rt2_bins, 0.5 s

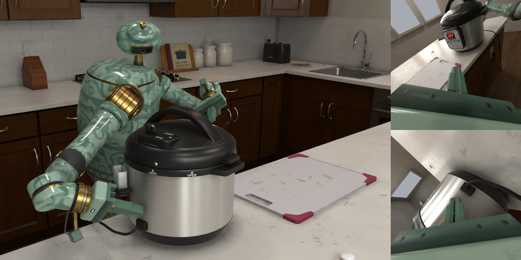R 226 -726 1014, 86 36 -36, -50 45 -74, 1. L 376 -137 1090, 8 -96 -28, -83 10 -55, 0. Camera 433 -1644 1492, -7 96 -28, 100 8 1

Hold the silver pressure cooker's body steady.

0 123 124 127 128 130 127 243 129 130 128 128 128 129 254
